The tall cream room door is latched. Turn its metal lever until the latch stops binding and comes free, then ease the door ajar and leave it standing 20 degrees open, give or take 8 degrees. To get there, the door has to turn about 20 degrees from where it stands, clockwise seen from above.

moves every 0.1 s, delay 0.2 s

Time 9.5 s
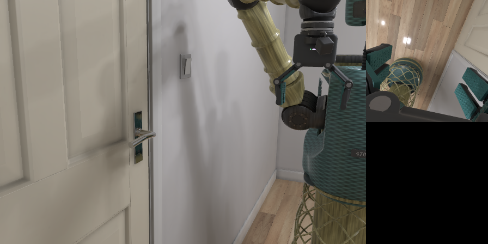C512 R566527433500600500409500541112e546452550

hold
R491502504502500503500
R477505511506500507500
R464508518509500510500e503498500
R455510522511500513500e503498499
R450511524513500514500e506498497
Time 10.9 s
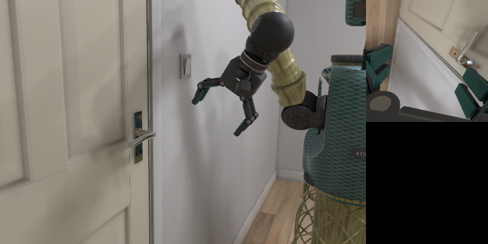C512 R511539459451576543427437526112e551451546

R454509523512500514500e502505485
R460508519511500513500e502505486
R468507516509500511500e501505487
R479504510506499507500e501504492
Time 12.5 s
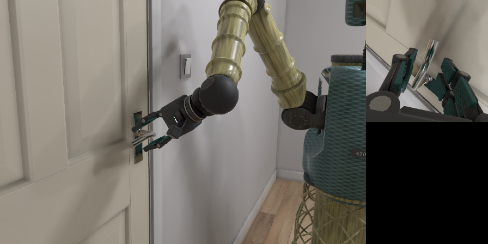C512 R473554466425550543450414512040e545459537

R493505503
R497502502
hold
R498498501
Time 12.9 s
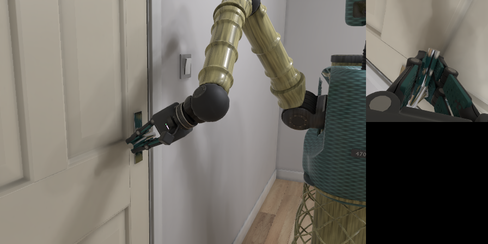C512 R469557467423550540451414513015e543459538

R498498501502499500500
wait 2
R498501501505499498500
R498505502510499496500
R498509502515499494500e496511486
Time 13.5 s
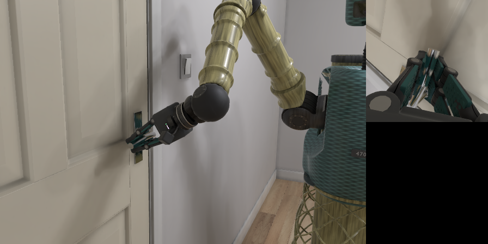C512 R469557467424550541450414512015e543460538

R498511503518499492500e495514484
R499511504519499492500e496514482
R499511505519499491500e496514483
R500511506519499491500e497514483
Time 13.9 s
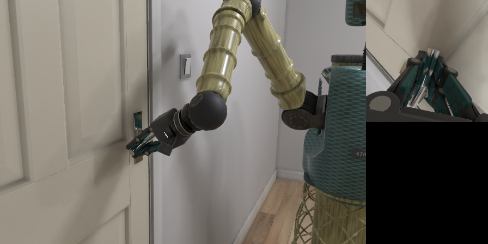C512 R470562468429547552442419493015e542465530

R500511507519499491500e497514483
R500510507518499491500e497513485
R500508507517499492500e498512487
R503505504512500494500
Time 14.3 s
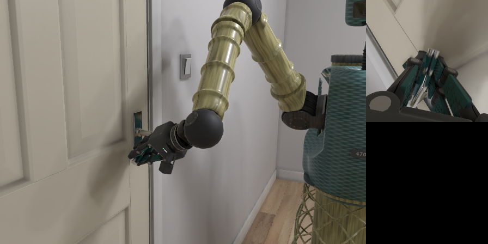C512 R471566469433541562434429475015e542471523

R507502499507501496500
R514500493503503498500
R522499487501504499500
R529498482501506499500e509506484
